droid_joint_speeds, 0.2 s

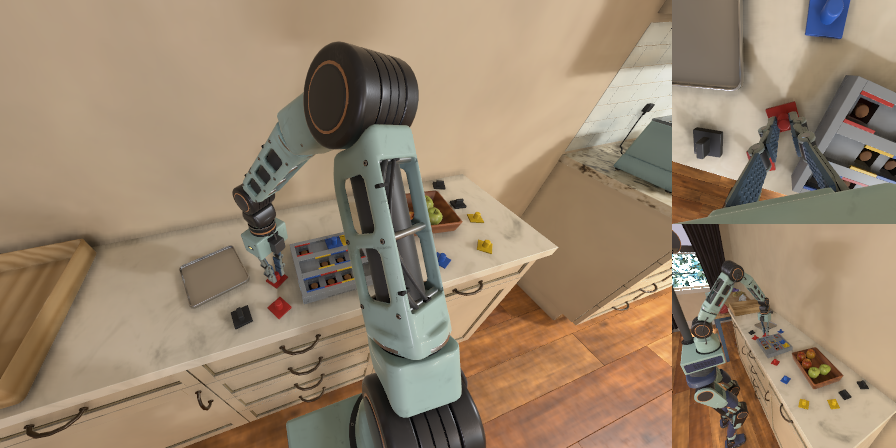R joints 3 33 27 109 -21 42 -2, 471 146 36, 0 0 -100, 61 -79 0, 18. Torso joints 395. Base. Camera -1 110 636, 70 -22 -68, -30 -95 0

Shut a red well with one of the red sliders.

[0.08, -0.18, 0.08, -0.03, 0.13, 0.20, -0.07, 0.93, 0.000, 0.000, 0.000, 0.00]
